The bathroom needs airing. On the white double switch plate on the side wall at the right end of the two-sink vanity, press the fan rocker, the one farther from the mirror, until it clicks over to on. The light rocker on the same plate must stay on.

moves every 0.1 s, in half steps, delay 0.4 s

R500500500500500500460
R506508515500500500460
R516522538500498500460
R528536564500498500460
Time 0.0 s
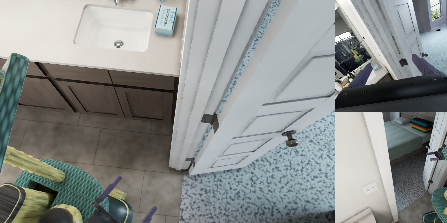C567 R486675269560507580577521440110e386685180

R534544582500498500460
R531548594498498501460
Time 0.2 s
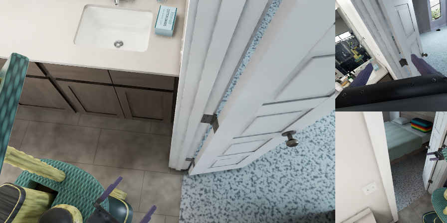C567 R486675270560507580577521440084e387685180

R527546595498500501474
R523544598
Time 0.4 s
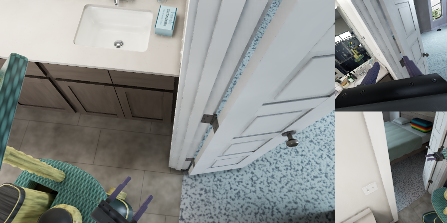C567 R489679276559507580578521441045e395684179

R519544598497502500500
R517542600496504501500e595472566
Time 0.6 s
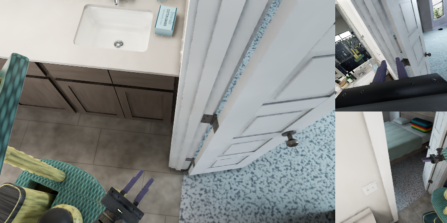C567 R493684286558508581579521442005e407683179

R511540602497504502500e580464583
R505538604497506502500e569462595
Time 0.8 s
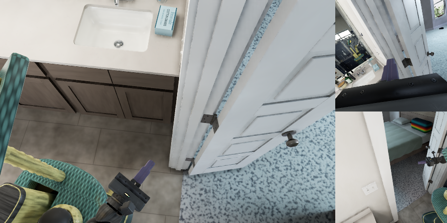C567 R495689296558508581578521441000e420682182

R506536601494508502500
R504532602492510503500
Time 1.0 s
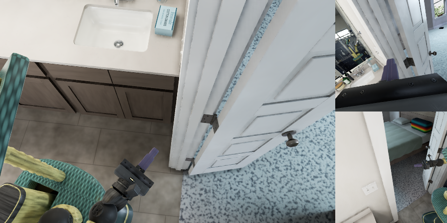C567 R498693306559509580578520440000e431679188

R501528604492510503500
R498524597494510502500
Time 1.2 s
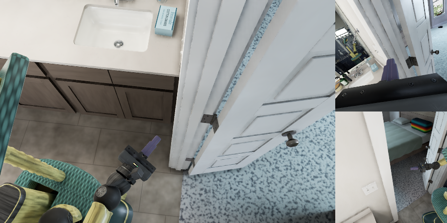C567 R498697318561510579576520439000e439675198

R499520581494510502500e478464617
R499516568495510504500e467468605
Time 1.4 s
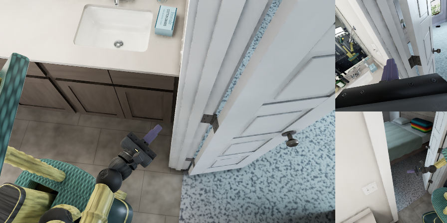C567 R499701329563513576574519436000e443671211

R495510566495510504500e485484589
R497510565492510503500e513500573
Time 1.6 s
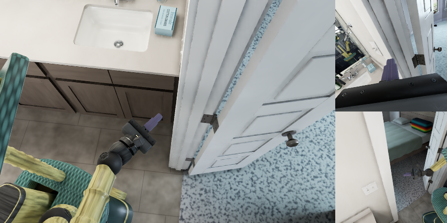C567 R499704340566515574572518433000e444667224

R501512564492510503500e535514564
R500512570492510503500e557526565
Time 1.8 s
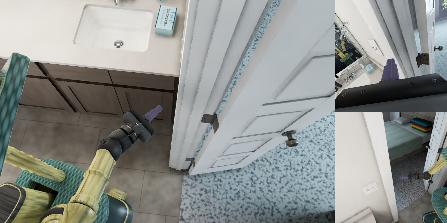C567 R499706347568517571569518430000e441663236

R497510580491512504500e569540575
R498512587489514506500e572550589
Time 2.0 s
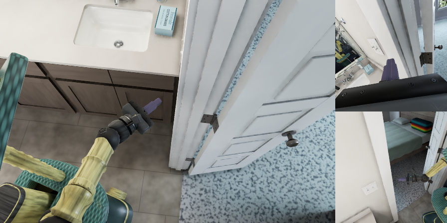C567 R498707354570520568566517427000e442663244

R503512593488516507500e552552606
R506510598485518506500e529552618
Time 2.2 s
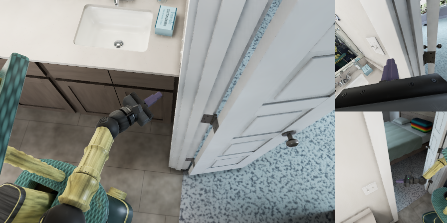C567 R499708361573522565563516424000e448666251

R511506597485518506500
R517502595485518506500
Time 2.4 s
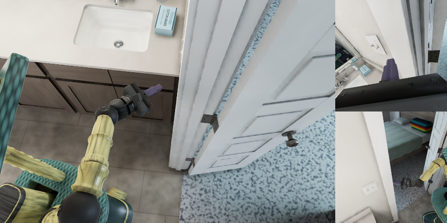C567 R499709370576526560559514420000e456671260

R523500583486516508500
R526498571488514507500
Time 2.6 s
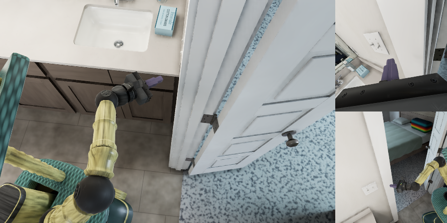C567 R500710381579532553553511416000e459677273

R526494561489512506500
R525494549491510504500
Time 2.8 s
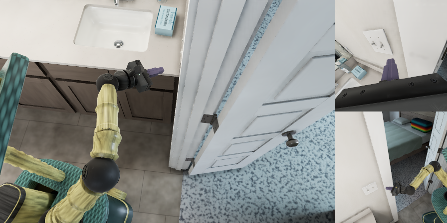C567 R502711391581537546546507412000e460683286

R520496537494508502500
R513496518
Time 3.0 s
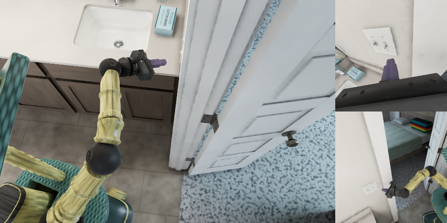C567 R505711399582542539541504409000e458690297

R505496504500502500500
hold
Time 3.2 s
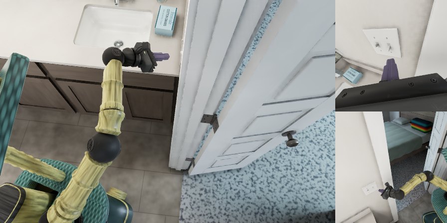C567 R507711404582546534538501407000e455696307

hold
R515518504
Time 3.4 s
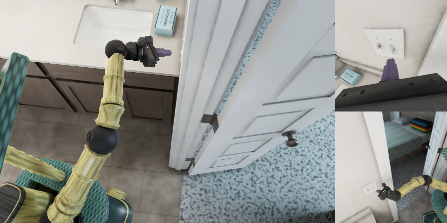C567 R509711407583546532536500407000e453699312

R529536506500500497500
R535542506
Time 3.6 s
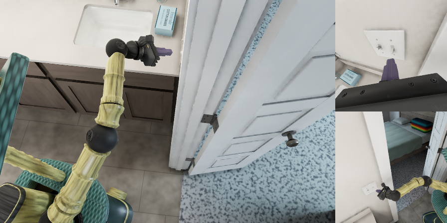C567 R509711406583547531535500407000e453699312

R532534506502498499500
R528526504502498499500
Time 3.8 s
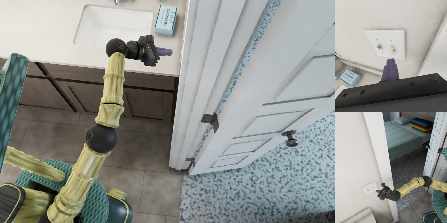C567 R510712407583546531535500407000e454700312

R525520504
R523512508500500497500
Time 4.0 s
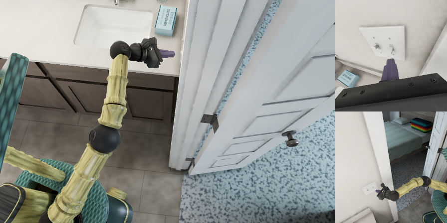C567 R514717408583546531535500406000e456702312

R519500508
R511488504
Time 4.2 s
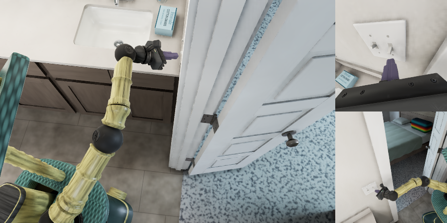C567 R517719408583545532536500407000e457704312

R506482501
R502482499
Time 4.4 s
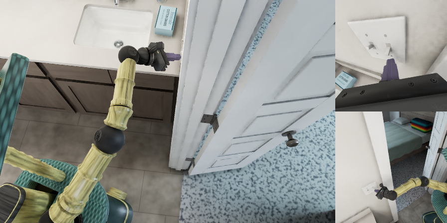C567 R520721409584545532536500407000e458706313

R497482500
R497476500
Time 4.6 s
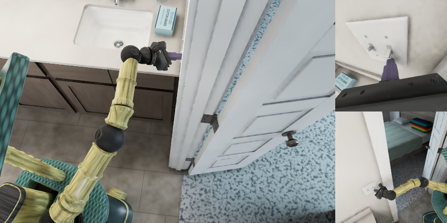C567 R521720409584544532536500407000e457707315

R497474500
R499476498
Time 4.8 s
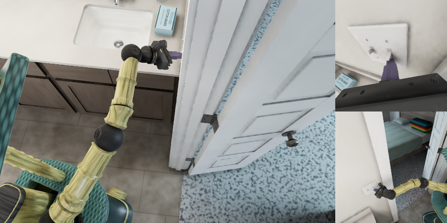C567 R521719409584545532536500407000e457707315

hold
hold
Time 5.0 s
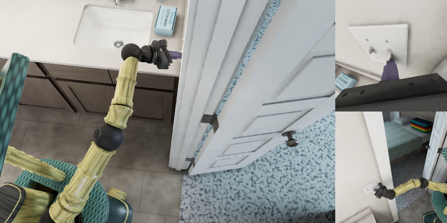C567 R521718409583545532536500407000e456707315

hold
hold
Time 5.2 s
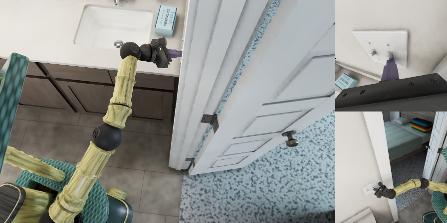C567 R521715409584544532536500407000e456706315

hold
hold
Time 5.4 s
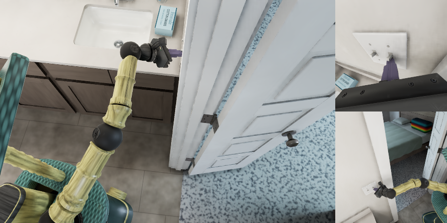C567 R521716409584544532536500407000e456706315

hold
hold
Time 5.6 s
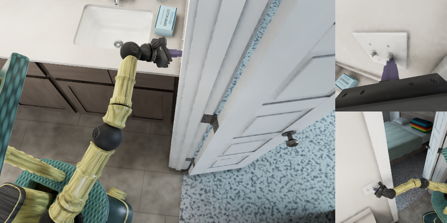C567 R521716409584544532536500407000e456706315

hold
R498500501
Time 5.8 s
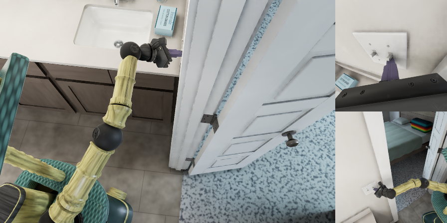C567 R521716409584544532536500407000e456706315

R502500499
hold
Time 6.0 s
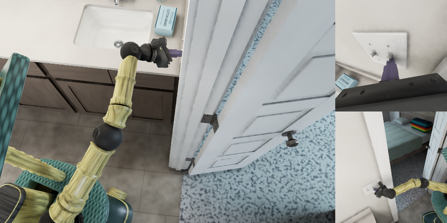C567 R521716409584544532536500407000e456706315

R488498497
R469494496
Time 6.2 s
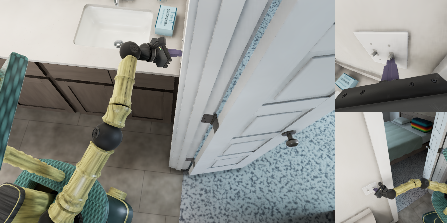C567 R520716410584544532536500407000e455707316

R444482492
R420470490500500500540
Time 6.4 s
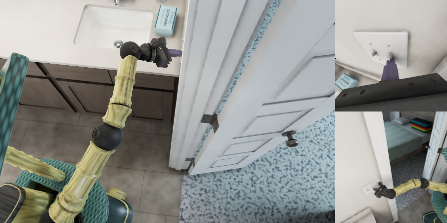C567 R521716409584544532536500407000e456707316

R404460489500500500540
R404454489500500500540
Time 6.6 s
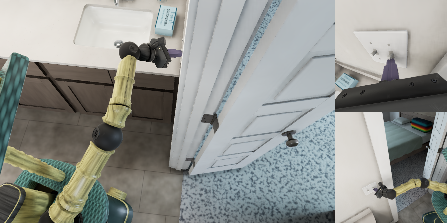C567 R518715409584544532536500407000e455705314

R438468491500500500540
R479488496500500500530
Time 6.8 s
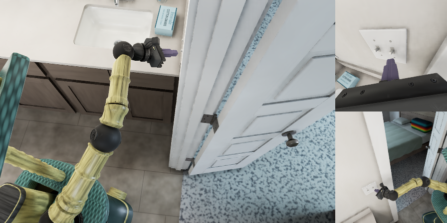C567 R510712408584544532536500407011e454700312

R502500499
hold
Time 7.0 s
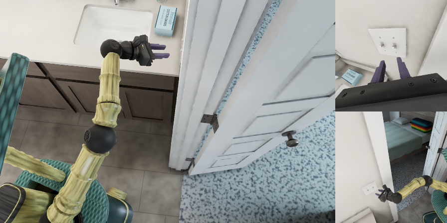C567 R499708407584544533536500407051e450695311

hold
hold
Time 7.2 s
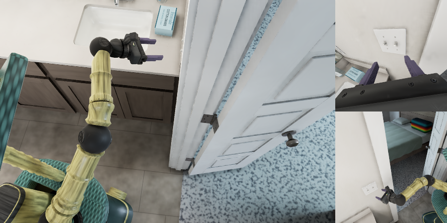C567 R496706406584543533536500407081e449694310

hold
hold
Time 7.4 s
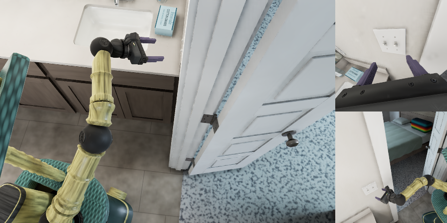C567 R497706406584544533536500407081e449694310

hold
hold
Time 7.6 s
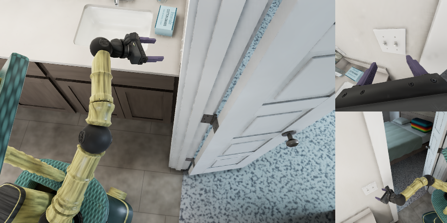C567 R497706406584544533536500407081e449694310

hold
R500500500
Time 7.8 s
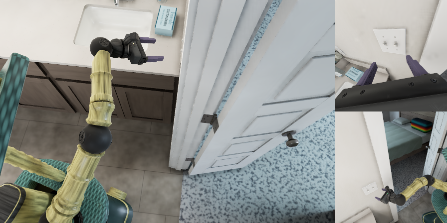C567 R497706406584544533536500407081e449694310

hold
hold
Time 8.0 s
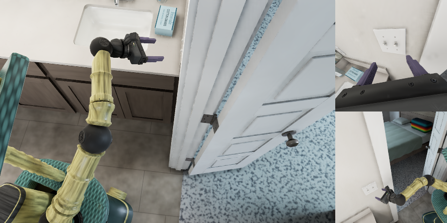C567 R497706406584544533536500407081e449694310

hold
hold
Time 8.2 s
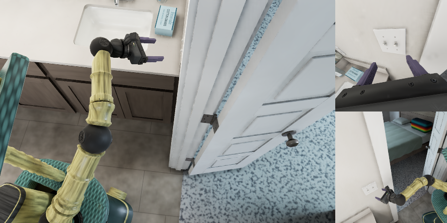C567 R497706406584544533536500407081e449694310

hold
hold
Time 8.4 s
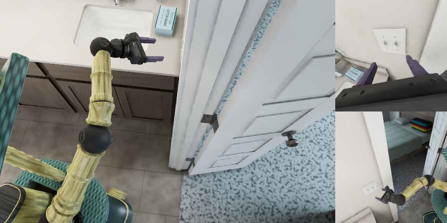C567 R497706406584544533536500407081e449694310

hold
hold
